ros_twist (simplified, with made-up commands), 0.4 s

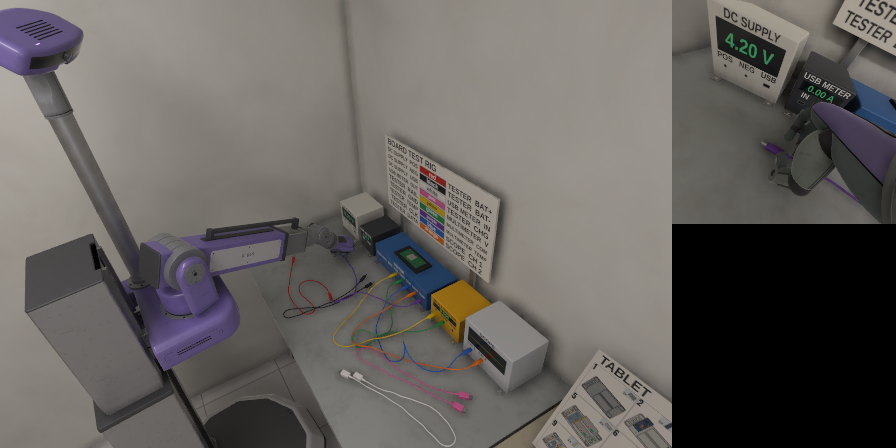R 651 217 16, 3 29 -96, 99 -12 0, 6, tips 17 31 104, 18 66 105, 6 37 87, -9 31 78, -18 32 70. Base. Camera 27 -969 1098, 38 73 -57, 84 -53 -12

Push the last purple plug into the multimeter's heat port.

twist: {linear: {x: 0.001, y: 0.008, z: -0.041}, angular: {x: 0.00, y: 0.00, z: -0.01}}
gripper: {position: 0.007}
thumb: {thumb_x: 0.000, thumb_y: 0.000, thumb_z: 0.000}
index: {index_x: 0.000, index_y: 0.000, index_z: 0.000}
middle: {middle_x: 0.000, middle_y: 0.000, middle_z: 0.000}
ring: {ring_x: 0.000, ring_y: 0.000, ring_z: 0.000}
little: {little_x: 0.000, little_y: 0.000, little_z: 0.000}
cmd_vel: {linear: {x: 0.000, y: 0.000}, angular: {z: 0.000}}
